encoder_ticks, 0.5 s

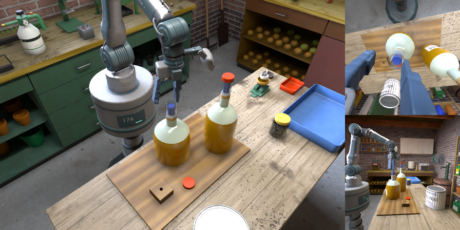R joints -19 4 113 -2 60 25, 447 137 1215, 7 -1 -100, 8 100 -1, 62. Torso joints 269. Camera 1120 -108 1813, -68 24 -69, 34 94 -2
1828,2094,3329,2022,2726,2336,62,269

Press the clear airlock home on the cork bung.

1846,2132,3314,2048,2743,2304,62,269
